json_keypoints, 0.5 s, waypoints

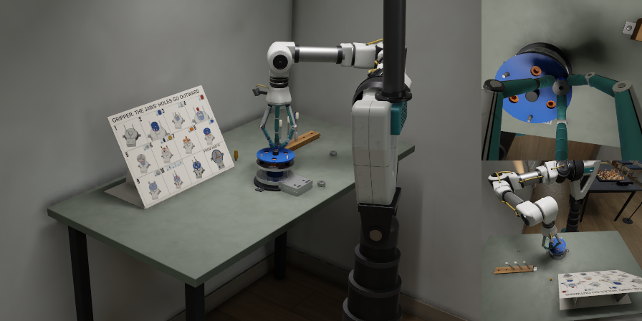R 409 -439 115, 0 0 -100, -65 -76 0, 19, tips 0 -17 199, 14 7 199, -14 8 199. Base. Camera -204 1749 1043, 29 -87 -40, -95 -32 1
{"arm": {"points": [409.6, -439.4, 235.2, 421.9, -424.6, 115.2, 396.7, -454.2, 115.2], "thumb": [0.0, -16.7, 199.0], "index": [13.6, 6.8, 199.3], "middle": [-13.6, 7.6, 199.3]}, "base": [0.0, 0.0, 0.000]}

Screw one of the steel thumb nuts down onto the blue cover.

{"arm": {"points": [409.0, -439.4, 235.7, 420.0, -442.9, 115.7, 397.6, -435.0, 115.8], "thumb": [0.0, -4.4, 194.9], "index": [-4.8, 0.2, 192.4], "middle": [3.0, -3.2, 192.4]}}
